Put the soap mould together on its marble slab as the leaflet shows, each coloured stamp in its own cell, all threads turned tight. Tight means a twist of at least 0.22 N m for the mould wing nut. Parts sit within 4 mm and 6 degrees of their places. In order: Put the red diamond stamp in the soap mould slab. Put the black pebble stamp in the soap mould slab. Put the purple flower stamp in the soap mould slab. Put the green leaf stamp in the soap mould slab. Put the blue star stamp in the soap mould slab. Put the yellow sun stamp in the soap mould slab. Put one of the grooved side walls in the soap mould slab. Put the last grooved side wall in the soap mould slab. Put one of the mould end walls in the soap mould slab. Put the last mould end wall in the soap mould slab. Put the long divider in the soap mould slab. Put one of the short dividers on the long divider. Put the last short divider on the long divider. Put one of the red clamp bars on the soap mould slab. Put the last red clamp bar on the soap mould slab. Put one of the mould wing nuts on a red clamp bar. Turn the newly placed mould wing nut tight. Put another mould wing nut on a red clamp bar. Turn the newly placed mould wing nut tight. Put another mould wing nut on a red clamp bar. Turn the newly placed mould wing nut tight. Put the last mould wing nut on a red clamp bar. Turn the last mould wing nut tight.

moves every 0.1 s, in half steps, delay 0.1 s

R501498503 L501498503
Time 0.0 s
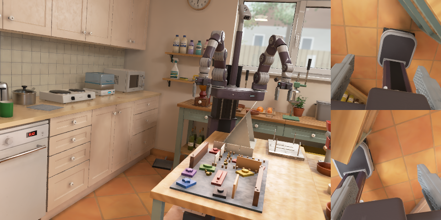C511 R570565731500600500403500474094e592459774 L721560758500600500404500474094e710453805

B500497497
B500489488
B500479476
B500468464
B499459453
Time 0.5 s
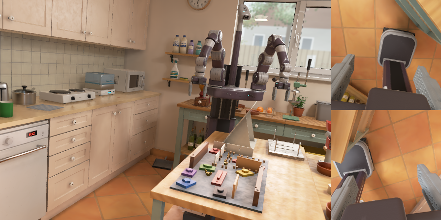C511 R556565735499600500402499481094e579459776 L709561751499600500402499480094e699453799

B498451445
B498444438
B498440432
B497438428
B497436427
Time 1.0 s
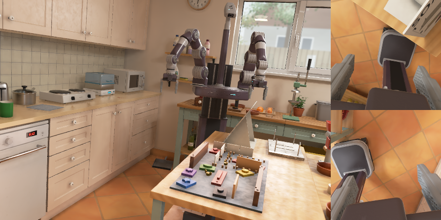C511 R502565756500600501400500505094e537459791 L655560735500600500400500504094e658453785

B497437429
B497440432
B498445437
B498451445
B499459454
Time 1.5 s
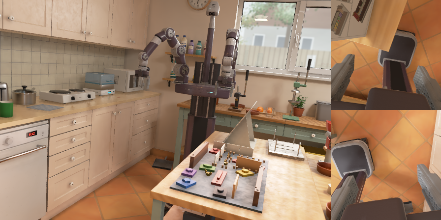C511 R455566792500600500404500529094e498459816 L598560734500600500404500529094e614453780

B500468464
B500478475
B500489487
L507500499
hold
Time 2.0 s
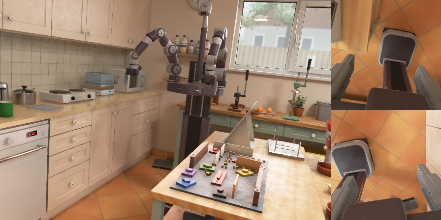C511 R443565805500600500407500537094e487459826 L580560736500600500407500537094e600453781

hold
hold
hold
hold
hold
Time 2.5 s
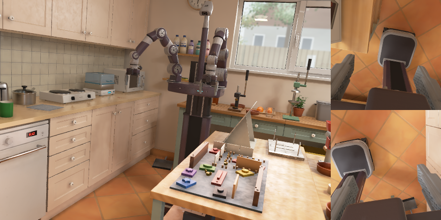C511 R443565805500600501407500537094e487459826 L580560736500600500407500537094e600453781

hold
hold
hold
B502500500
B509500500
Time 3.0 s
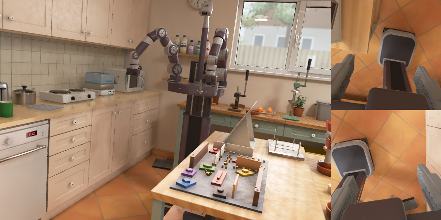C511 R443565805500600501407500537094e487459826 L581560735500600500407500537094e600453781

B518501500
B526502500
B534502500
B542503501
B548503501
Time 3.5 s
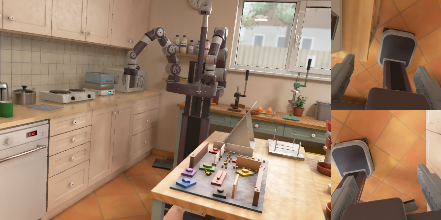C511 R438565790500600500407500537094e482459810 L576560721500600500407500536094e595453765

B553503500
B558504500
B562504501
B564504501
B565504501
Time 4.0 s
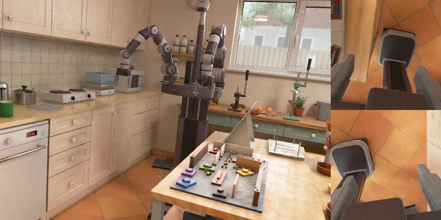C511 R428565759500600500407500537094e472459780 L566560690500600500407500536094e585453735

B565505501
B563504501
B560504500
B557504500
B553503500
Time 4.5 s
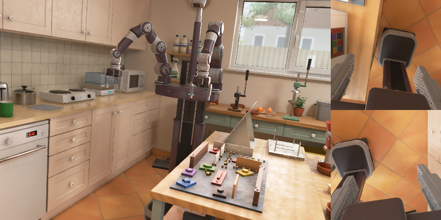C511 R418565726500600501407500536094e462459747 L556560657500600500407500536094e575453702

B547503501
B540503501
B532502500
B524501500
B516501500
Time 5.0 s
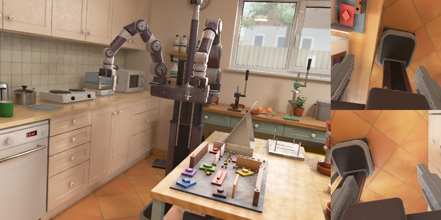C511 R412565706500600501407500536094e455459728 L550561637500600500407500536094e569452683

B508501500
hold
hold
hold
hold
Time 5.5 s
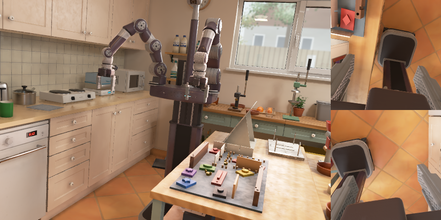C511 R411565704500600500407500536094e455459725 L549560636500600500407500536094e568453681

hold
L515514494500494500460
L531532489500486500460
L553556478499476502460
L572578468499466502474
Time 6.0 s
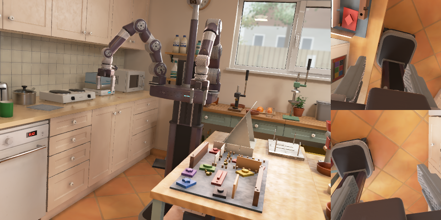C511 R411565704500600500407500536094e455459725 L555568633499600500403499526052e569456674

L584592462500460500500
L586598458498458499500
L583598461498460499500
L577596467498464499500
L558592477496472498500
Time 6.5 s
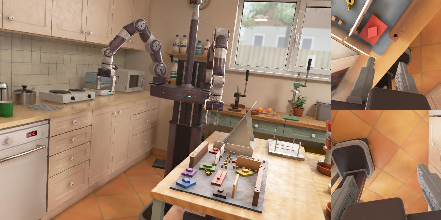C511 R411565704500600501407500536094e455459725 L575592622498600501400498493035e576469655

L537584486496482498500
L516562495
L504538500498498499500
L501516503
hold
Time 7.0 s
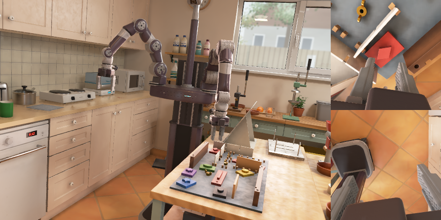C511 R411565704500600501407500536094e455459725 L582610620499600500402499481035e582486643

hold
L502500501
L502502501
L502508501
L502520501
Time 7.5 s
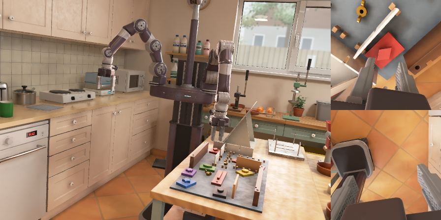C511 R411565704500600501407500536094e455459725 L582611620499600500402499481035e582486642

L504536502501500498500
L504548502
L504546502498498499500
L504536502
L504522502
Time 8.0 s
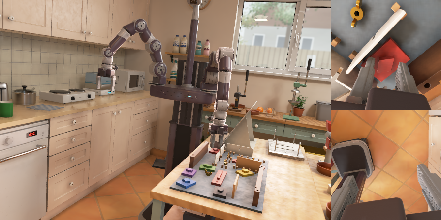C511 R411565704500600501407500536094e455459725 L583622620500600500402500480035e582496638

L501510503
hold
L500500500
L502500501
hold
hold
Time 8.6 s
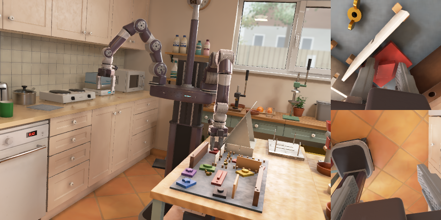C511 R411565704500600501407500536094e455459725 L583624620500600500402500480035e582498637

hold
L501496503
hold
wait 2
L502498501500500500465
hold
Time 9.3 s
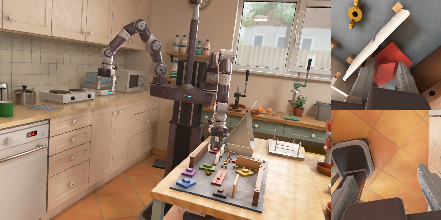C511 R411565704500600501407500536094e455459725 L583623620500600500402500481026e582498637

hold
hold
L501492503
L501478503
L501454503
L501428503
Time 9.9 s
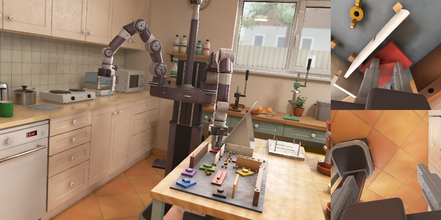C511 R411565704500600501407500536094e455459725 L583620620500600500402500480022e582493639

L502414501
L504410497
L518422480
L535444455
L556468430
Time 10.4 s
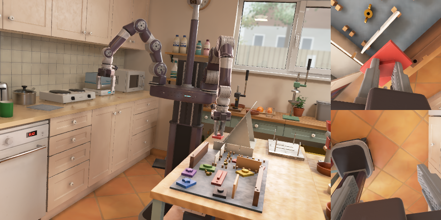C511 R411565704500600501407500536094e455459725 L585598617500600499402500481022e584478648

L575486411500498500500
L594496410
L607500419498498499500
L617500438499496497500
L625498458499496497500
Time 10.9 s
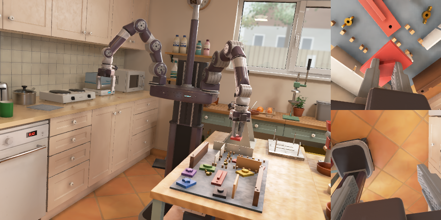C511 R411565704500600501407500536094e455459725 L609596594499600501402499479022e599489641

L627498484498496499500
L629500510
L623500537499496497500
L615500560499496497500
L608498579
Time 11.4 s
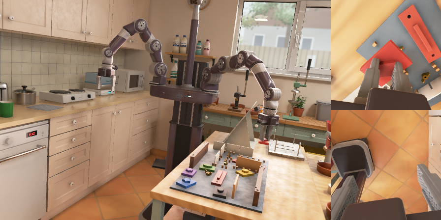C511 R411565704500600501407500536094e455459725 L643596596499600500403499476022e618496645

L598496592499498497500
L591498601501496498500
L582498608
L576498612
L571498618
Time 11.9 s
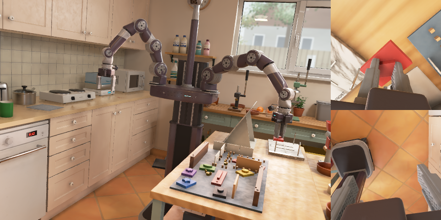C511 R411565704500600501407500536094e455459725 L667596619500600499403499474022e630493657

L567498620500498500500
L561498622
L556500623503498499500
L553500622
L541514604
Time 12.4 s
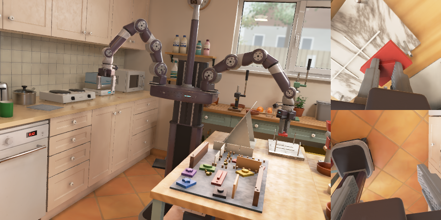C511 R412565704500600501407500536094e455459725 L687596654499600499404499473022e643489679

L529534577501498498500
L517554548
L506570522
L502566505
L497548501
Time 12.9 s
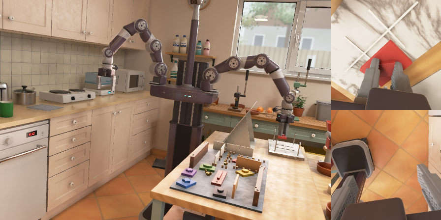C511 R412565704500600500407500536094e455459725 L693607669500600500404499472022e648497684

L497526501500500500500
L497508501
hold
hold
hold
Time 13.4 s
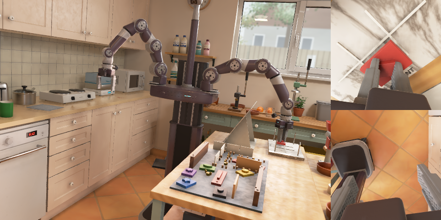C511 R412565704500600501407500536094e455459725 L693614669500600500404500472022e650503684

hold
hold
L497498501
hold
L497498501
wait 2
L500500504498500499500
L500502509496500498500
L498510508
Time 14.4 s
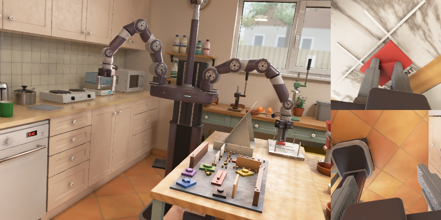C511 R412565704500600501407500536094e455459725 L692614669500600500404500472022e650503684

L498516504
L499518502
L499514502
L499510502
L499506502
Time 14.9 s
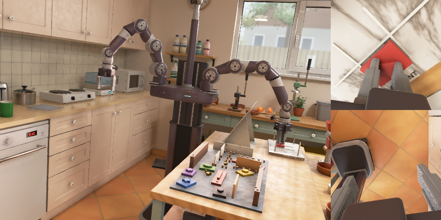C511 R412565704500600501407500536094e455459725 L692619670500600499404500472022e651506684

L497504501
L498500499
hold
L499498497
L498500499
L500502500
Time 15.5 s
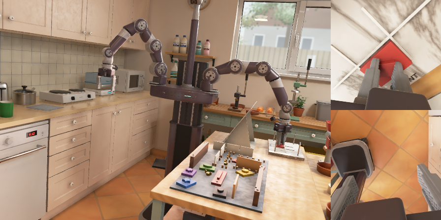C511 R412565704500600501407500536094e455459725 L692620670500600499404500472022e651507684

L500504500
hold
L500504500
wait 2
L500500500500500500500
hold
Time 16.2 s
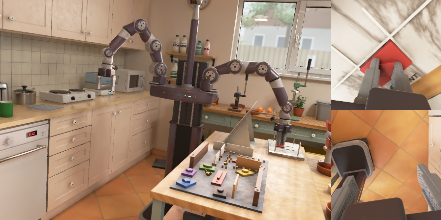C511 R411565704500600501407500536094e455459725 L692620670500600499404500472022e651507684

hold
hold
L499498502
hold
hold
hold
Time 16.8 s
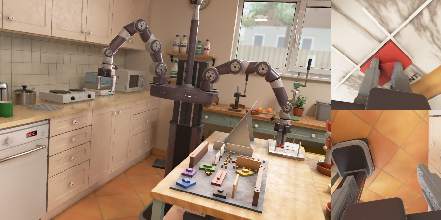C511 R412565704500600501407500536094e455459725 L692620670500600499404500472022e651507684

hold
L498498499500500500510
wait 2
L499498502
L499494502
L497486501498500499500
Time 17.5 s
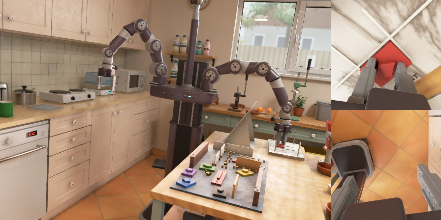C511 R412565704500600501407500536094e455459725 L692620670500600499404500472032e651507684

L497468501
L499444502
L497430501
L497426501
L497436501
